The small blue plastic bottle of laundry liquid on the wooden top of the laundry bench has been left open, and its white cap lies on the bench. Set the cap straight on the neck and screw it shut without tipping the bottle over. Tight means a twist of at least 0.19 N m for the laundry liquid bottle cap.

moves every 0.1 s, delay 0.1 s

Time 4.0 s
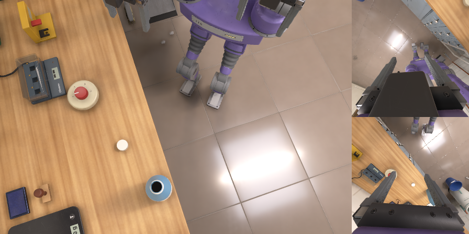C575 R469659352500600500589500455080e500635438 L541642338500600500411500545080e581633406

hold
R499502497500496500500 L498503498499500501500
R498506493500491500496 L496508494497500502500
R497512486500481500500 L492517488494501503500
R495518478500470500497 L487526481491501505500
R493523473500463500500 L483532477489501506500
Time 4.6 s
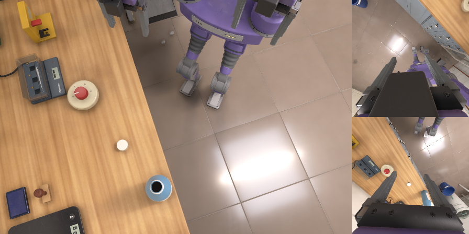C575 R468663347500600500597500476073e499635436 L538647334496600493411500545080e583633410

R492525470500461500500 L481534475488501507500
R493526470500460500500 L481534474487501507500
R493526471500459500496 L481533474487501507500
R493527471499459500500 L481532474487501508500
R493527471499459500500 L481532473487501508500
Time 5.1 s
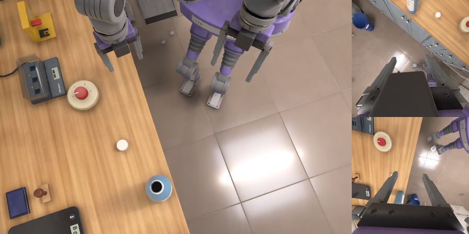C575 R464677331500600500587500550069e495639425 L528666320483594471412499547080e590632421

R493527472500459500500 L481532472487501507500
R493527472500459500495 L481531472488501507500
R493528473499459500500 L480530472488501507500
R493529474499459500500 L480529472487501507500
R493529474500459501500 L480528471487501507500
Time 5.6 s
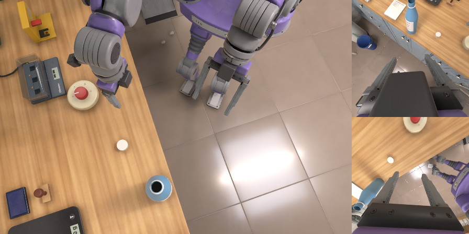C575 R460692316501600500526500597064e492646413 L517684304471581450413499549080e592633423

R494530474500459501496 L480528470487501507500
R494531475500460500500 L479527470488501507500
R494531476500460500500 L479526470488501508500
R494532477499459500500 L479524469487501507500
R495533478499459499500 L479523468487501507500
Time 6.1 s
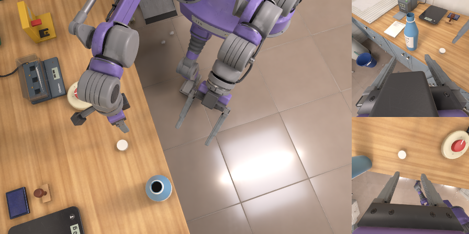C575 R456709302500600500450499587060e488657400 L506699287459562433414499551080e586632415

R495533481500465500500 L480520469489502507500
R495533483500474500497 L482517472490501506500
R497527487500485500500 L486512479492500504500
R498519492 L491507487495501503500
R500510496 L496503493
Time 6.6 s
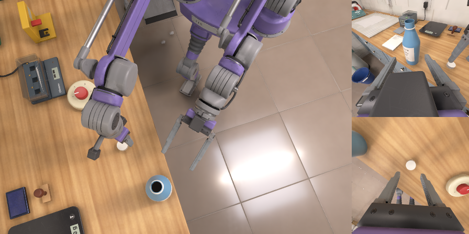C575 R454726293500600500415500553057e486667391 L496708273453544424415500553080e576635399

R500504499 L499501498499500500500
hold
hold
hold
hold
R499502498500500500497 L495502495
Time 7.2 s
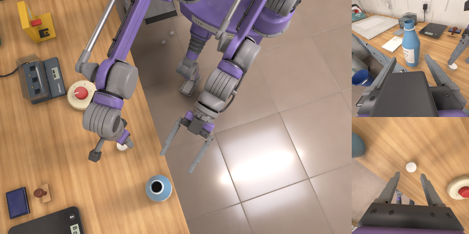C575 R454728292500600500415500553057e486669391 L496709272452542423415500553080e575636397

R497505497500500500495 L489505490
R495510495 L484511481
R496515495 L482515474
R498518497500499500500 L481517470
R499518499 L481516470
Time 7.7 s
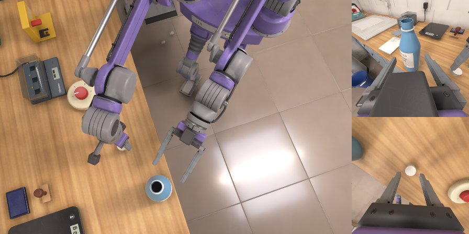C575 R453732290500600500415500553052e485672389 L489713264452542423415500553080e569640388

R499515500 L483514473
R500513500500500500497 L486512477
R500510500 L490509484
R500506500 L494506491
hold
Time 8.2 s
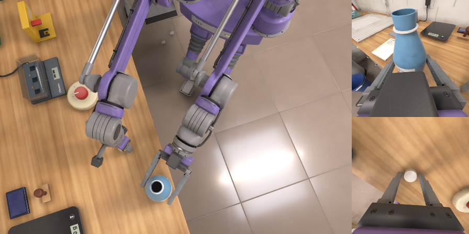C575 R452740290500600500415500553049e484672389 L481720250452542423415500553080e561648375

L500500499
R500500500500500500460 L500500500500500500460
R500500500500500500460 L500500500500500500460
R500500500500500500465 L500500500500500500460
L500500500500500500490
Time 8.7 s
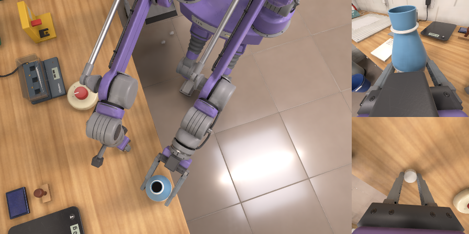C575 R452741290500600500415500553035e484672389 L480721249452542423415500553071e560649374

L500500500500500500490
L500500500500500500490
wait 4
R500489500 L499497503
R500476500 L497494509500501501500
R501461502 L493492520500503501500
R502449504 L490491531500505500500
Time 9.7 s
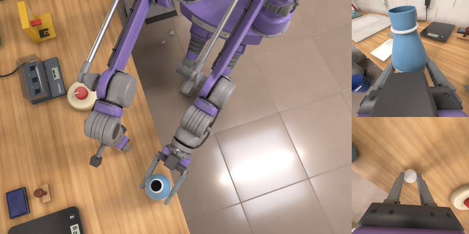C575 R452736290500600500415500553035e484672389 L480720251451542423416500554071e561648375

R505443513 L487493540500506500500
R508442522499499500500 L485495545500506500500
R510443527 L484496547500506500500
R512445529 L484498548500507500500
R513448529 L484500547500507500500
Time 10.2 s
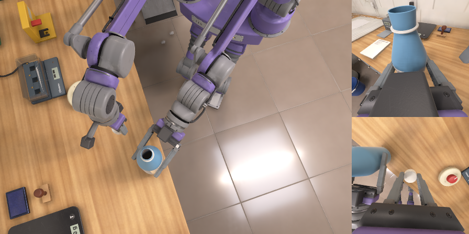C575 R455705298500600499414500552035e486664394 L472717272444542429422500562071e564641386

R514453528501499500500 L484501546500507500500
R514464523 L484502545500507500500
R514476515 L485503543500506500500
R511492504 L488505537501505500500
R508505496500499499500 L490506529501504500500
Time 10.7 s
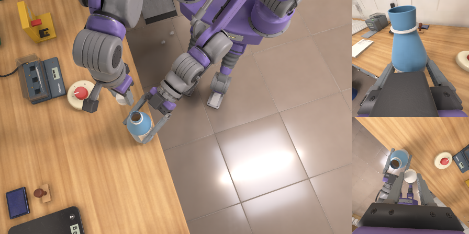C575 R463683312500600500414500551035e490655402 L464718298435542436430500571071e568638394

R506512497 L493506518500503500500
R504513502 L496505510500502500500
R502508504 L499503505
hold
hold
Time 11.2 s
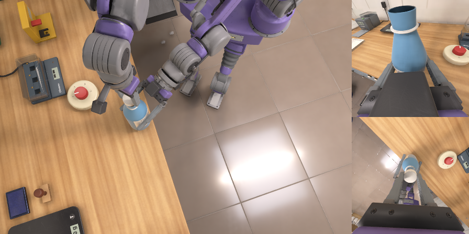C575 R466687312501600500414501550035e492651406 L460720307432542440433500575071e568637396

hold
hold
R500502500
R500504500
R500505499
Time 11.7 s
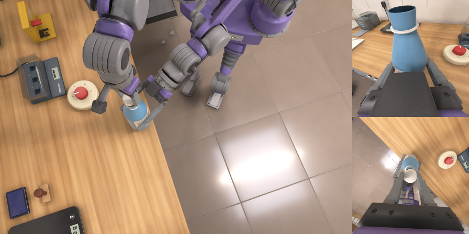C575 R466687312501600500414501550035e492651406 L461720307432542440433500575071e568637396

R500505499
R500506500
R500505500
R500505500
R500505500
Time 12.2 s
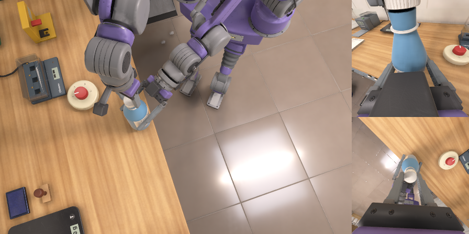C575 R466690311501600500414501550035e492650408 L461720307432542440433500575071e568637396

R500505500
R500500500 L500500500
hold
hold
hold
